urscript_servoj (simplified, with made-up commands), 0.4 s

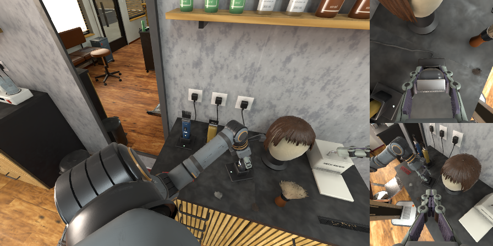R joints 74 -7 30 48 -103 112, 651 26 334, -15 74 -66, 98 3 -19, 0. L joints 13 14 99 24 -88 -22, 566 246 100, 38 -18 -91, -43 -90 -1, 43. Torso joints 850. Camera 104 69 710, 42 60 -68, 82 -58 0
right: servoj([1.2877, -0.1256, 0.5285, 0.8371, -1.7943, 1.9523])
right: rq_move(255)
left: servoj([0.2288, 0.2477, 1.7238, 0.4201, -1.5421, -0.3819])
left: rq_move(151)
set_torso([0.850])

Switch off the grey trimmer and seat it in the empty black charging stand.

right: servoj([1.2888, -0.1257, 0.5256, 0.8371, -1.7931, 1.9508])
left: servoj([0.2317, 0.2439, 1.7194, 0.4176, -1.5426, -0.3834])
left: rq_move(88)
